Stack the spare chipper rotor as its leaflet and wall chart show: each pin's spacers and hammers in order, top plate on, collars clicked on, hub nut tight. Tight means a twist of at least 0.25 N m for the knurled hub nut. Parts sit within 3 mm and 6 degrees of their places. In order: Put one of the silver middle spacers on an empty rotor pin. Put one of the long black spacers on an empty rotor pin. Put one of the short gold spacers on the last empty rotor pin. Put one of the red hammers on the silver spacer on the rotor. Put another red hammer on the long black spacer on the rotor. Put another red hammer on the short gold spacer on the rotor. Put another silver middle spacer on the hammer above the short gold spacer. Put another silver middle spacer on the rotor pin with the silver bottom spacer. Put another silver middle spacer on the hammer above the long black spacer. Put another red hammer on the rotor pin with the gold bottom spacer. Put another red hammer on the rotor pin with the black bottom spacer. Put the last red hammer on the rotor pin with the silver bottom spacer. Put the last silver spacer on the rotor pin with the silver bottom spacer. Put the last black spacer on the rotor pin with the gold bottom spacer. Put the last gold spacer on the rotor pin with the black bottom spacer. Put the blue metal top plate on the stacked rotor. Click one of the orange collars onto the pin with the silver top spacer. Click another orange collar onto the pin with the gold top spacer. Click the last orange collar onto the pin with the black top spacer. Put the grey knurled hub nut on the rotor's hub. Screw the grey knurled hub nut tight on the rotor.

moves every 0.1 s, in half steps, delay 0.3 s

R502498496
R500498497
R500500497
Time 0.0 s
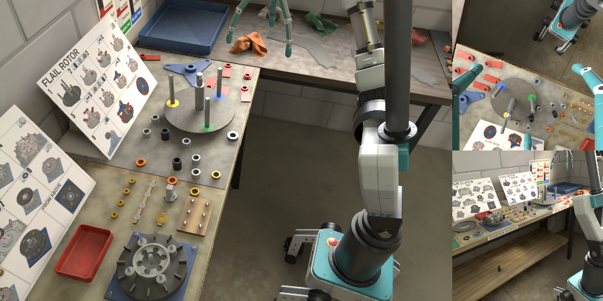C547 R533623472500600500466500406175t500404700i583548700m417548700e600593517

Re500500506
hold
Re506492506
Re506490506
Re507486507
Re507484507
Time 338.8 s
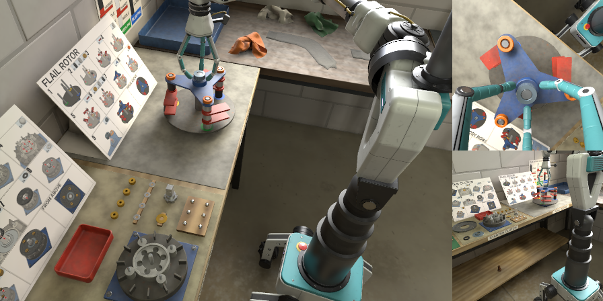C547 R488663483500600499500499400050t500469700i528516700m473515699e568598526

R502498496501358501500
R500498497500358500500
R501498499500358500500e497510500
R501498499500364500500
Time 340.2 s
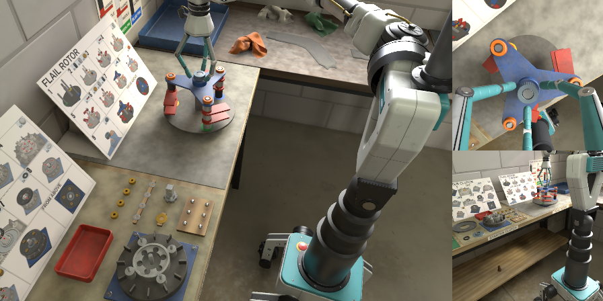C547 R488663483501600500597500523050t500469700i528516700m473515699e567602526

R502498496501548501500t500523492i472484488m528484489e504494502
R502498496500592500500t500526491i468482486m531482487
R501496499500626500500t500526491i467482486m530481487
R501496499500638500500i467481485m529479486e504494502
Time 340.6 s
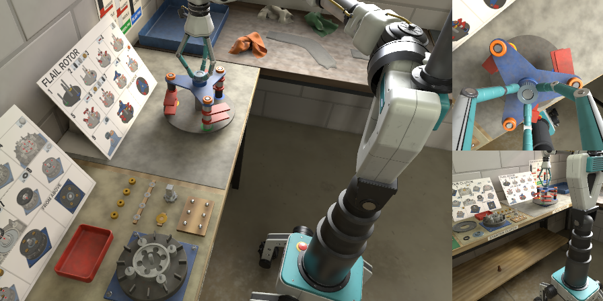C547 R488663483500600500598500522032t500478699i520511699m481511699e567602526

R501496499500642500500t500527490i466481485m530479486
R503496497500642500500i466480485m531479485
R503496497500642500500t500528490i466480484m532479485e503490500
R503496497500642500500t500529489i465479483m533478484
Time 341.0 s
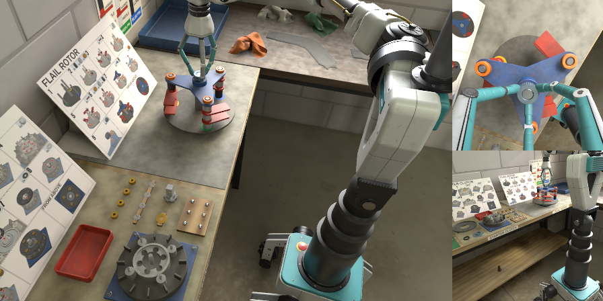C547 R487663483500600500592500461030t500479698i519511699m483511698e568601526

R503496497500642500500i466479484
R503496497500644500500e503490500
R504496496500644500500
R504496496500642500500
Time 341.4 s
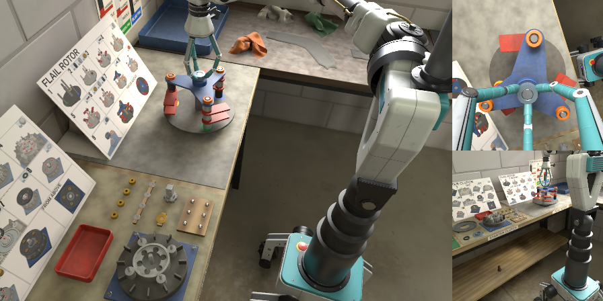C547 R487663483500600500532500405030t500479698i518511699m483511698e568599526

R504496496500642500500
R504496496499642499500t500528490i466478484m533477484e503490500
R503496495499642499500
R503496495500642500500
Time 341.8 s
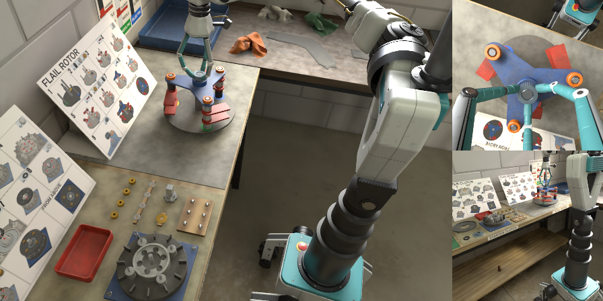C547 R487663483499600500450500413030t500479698i518511699m482511698e569598526

R503496495500642500500e501488499
R503496495500642500500
R503496495500642500500i467477484m533476484
R503496495500644500500
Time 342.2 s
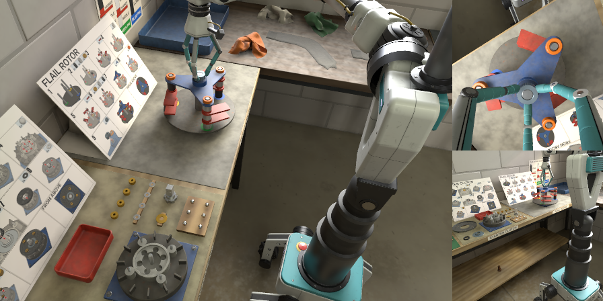C547 R487663483500600500402500479030t500479698i518511699m482511698e569596526

R502496493500644500500e500490500
R502496493500642500500
R502496493500642500500
R502496493500642500500m532475484e504490499
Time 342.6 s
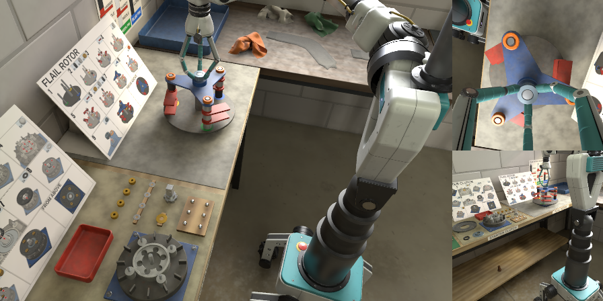C547 R487663483500600500419500559030t500479698i518511699m482511698e569594526

R500496494500642500500
R500496494500634500500
R500496494500596500500e506492500
hold
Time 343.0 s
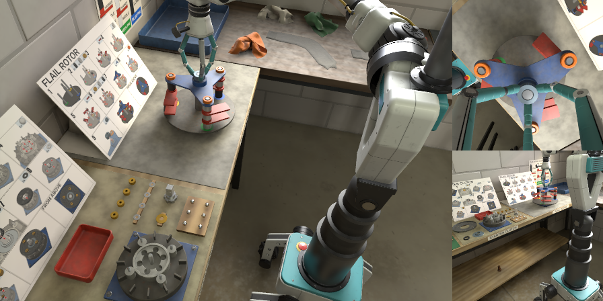C547 R488663483500600500491500600030t500479698i518511699m482511698e569593525

Ri467476484
R500496494500504500500
hold
hold
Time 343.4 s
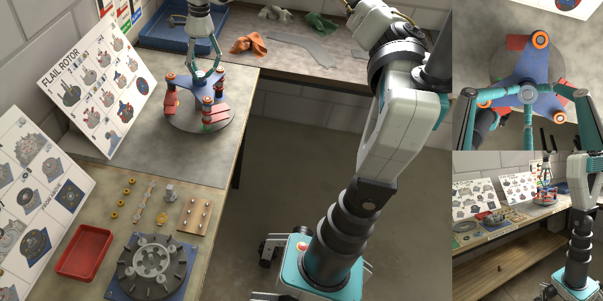C547 R488663483501600500550500587030t500479698i518511699m482511698e569591525

Ri467476483m531474483
Rt500514495i483487493m516486493
Rt500501500i500500501m500500501
R502494496t500499500i501500500m499500500
Rt500499500i501500500m499500500
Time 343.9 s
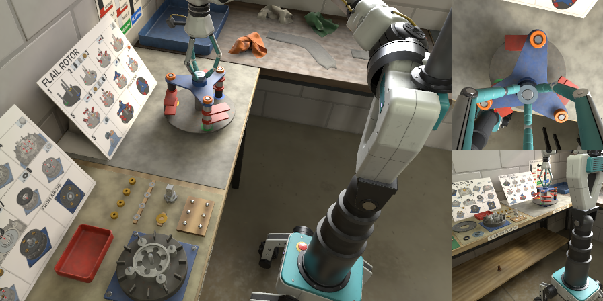C547 R488663483501600500552500585030t500479698i519511699m482511698e569590525

Rt500498500i501500499m499500499
Rt500497500i501500500m498500500
R500498497500474500500t500493501i506503500m493503500
R500498497500430500500
R500498497500390500500e500512503
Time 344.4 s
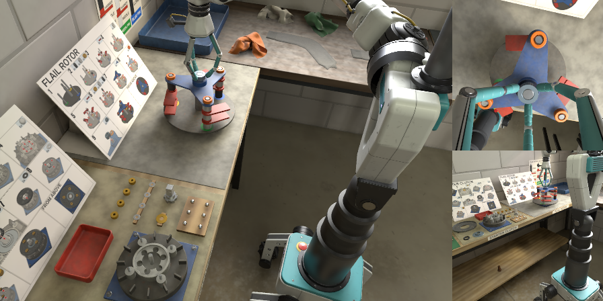C547 R488663483501600500552500586036t500476698i521513699m480513699e569590525

R503498497500368500500
R503496497500360503500t500499500
R503498497500358500500e503512506
R501498499500358500500
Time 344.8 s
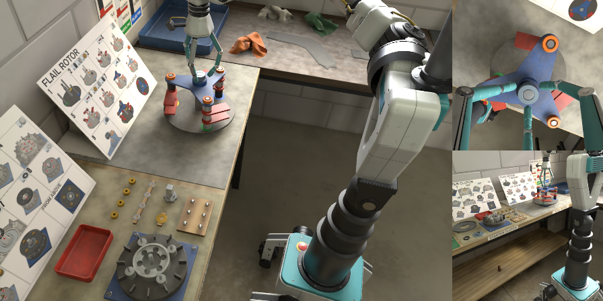C547 R487663483501600500522500598049t500470699i527516699m473516699e568592525

R500498497500358500500
R500498497500358500500
R500498497500358500500e499512501
R500496497500358500500
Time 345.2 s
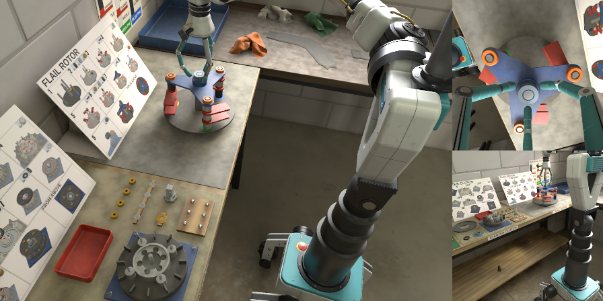C547 R488663483500600500443500582050t500469699i527516699m473516699e569593525

R502496496500358500500
R503498497500358500500e499512501
R501498499500358500500
R501498499500358500500
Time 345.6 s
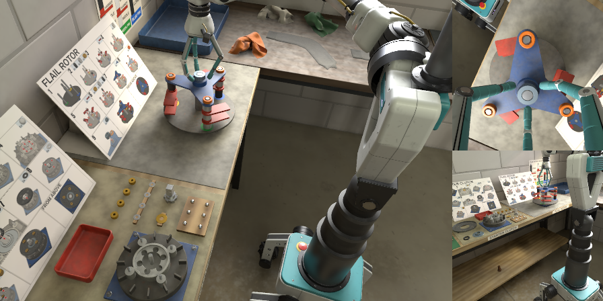C547 R487663483500600500401500512050t500469699i527516699m473516699e568595526

R502496496500358500500e503510503
R502498496500358500500
R503498497500358500500
R501498499500358500500e503510503
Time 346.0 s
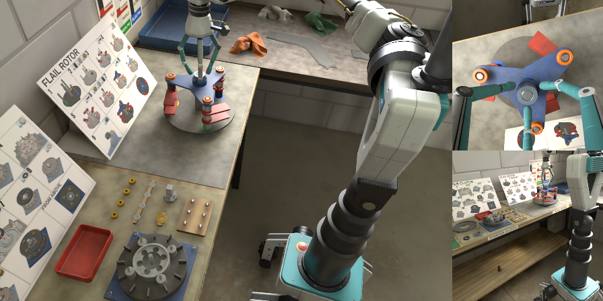C547 R487663483500600500425500434050t500469699i527516699m473516699e568597526

R500496497501358501500
R500496497501358501500
R502498496500358500500e503512503
R500498497500358500500
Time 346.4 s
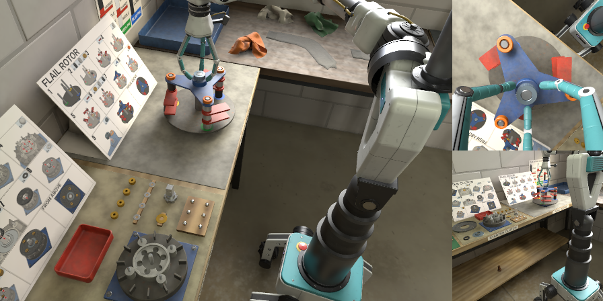C547 R488663483500600499499499400050t500469699i527516699m473516699e568599526

R501498499500360500500e501506501
R502496496500358500500
R503498497500358500500
R502498496500384500500
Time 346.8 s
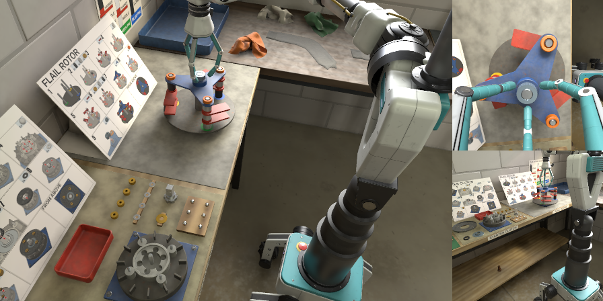C547 R488663483500600500574499433050t500469699i527516699m473516699e568601526

R500498497500428500500
Re504498502
hold
hold
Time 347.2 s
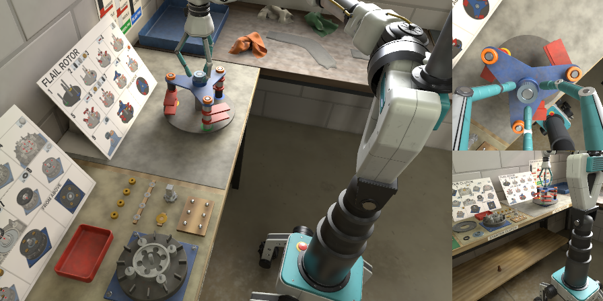C547 R488663483501600500600499507050t500469699i527516699m473516699e567602526

hold
R503498497t500502500i498499500m501499500
R503500497t500508500i493496500m506496500
Rt500511500i490494500m509494500
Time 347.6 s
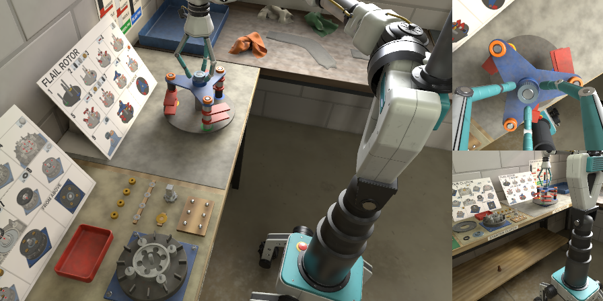C547 R487663483501600500598499521050t500469699i527516699m473516699e567602526

R500500497501508501500t500503499i496498499m503498499
R500498497501546501500t500511496i486492495m514492495
R500498497500592500500t500522492i473484488m526485489e504494502
R501496499500624500500t500528490i464479484m534480485
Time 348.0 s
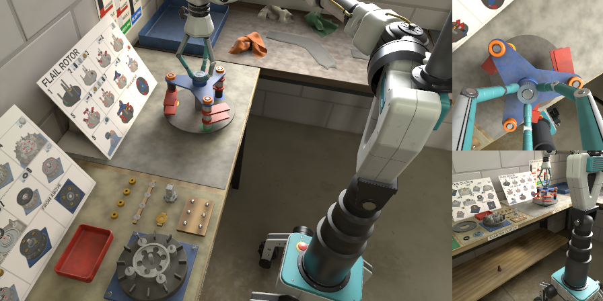C547 R488663483501600500598499520034t500477700i520512700m480511699e567602526

R501496499500638500500t500520494i473485489m524486491
R503496497500642500500t500518495i475486490m521488492e504494502
R503496497500644500500t500519494i473485489m523487491
R503496497500642500500
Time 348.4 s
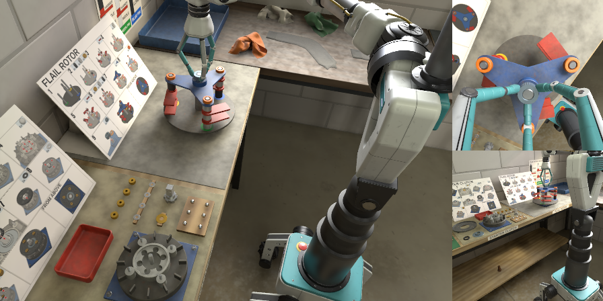C547 R487663483500600500595500469030t500479698i519511698m482510698e567601526

R503496497500642500500t500523493i470483488m527485489e503490500
R504496496500642500500t500526491i467481485m531484487
R504496496500644500500t500527490i465480484m533483485
R504496496500642500500e503490500
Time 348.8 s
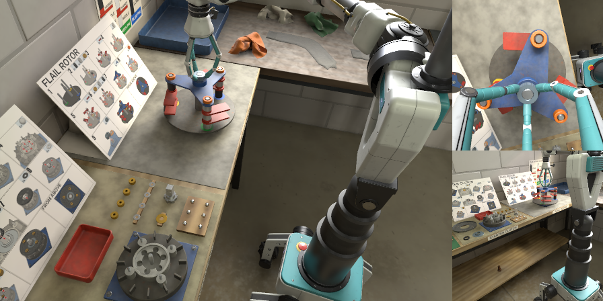C547 R487664483500600500540500408030t500478698i519511698m482510698e568600526

R504496496500642500500i466480484
R504496496500642500500
R503496495500642500500e503490500
R503496495500642500500
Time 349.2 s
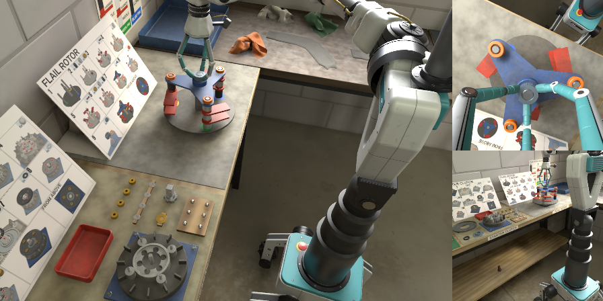C547 R487664483500600500458500409030t500479698i518511698m482509698e568599526

R505496493500642500500
R502496493500644500500
R502496493500644500500i466478484m534483485e501488499
R502496493500642500500
